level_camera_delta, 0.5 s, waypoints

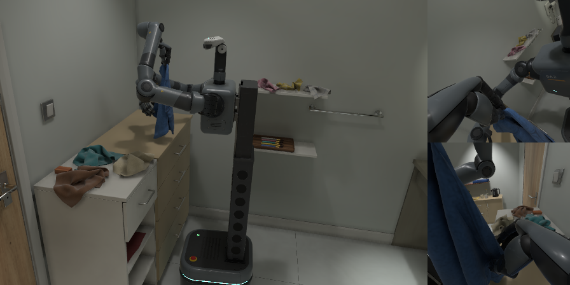R -317 594 1885, 63 74 -25, -38 0 -93, 27, tips 17 24 124, 25 68 124, 6 66 125, -14 67 121. L -249 315 1883, 8 99 11, -57 14 -81, 0, tips 15 -40 124, 24 -50 125, 6 -52 125, -13 -48 121. Base. Camera 1735, 2 38 92, 100 -5 0

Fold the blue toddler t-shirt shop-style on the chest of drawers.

R500500500501500501483t500510500i500492500m500490500r500490500 L500500501500499500500t508461478i498523488m500511494r500499500 B500500500
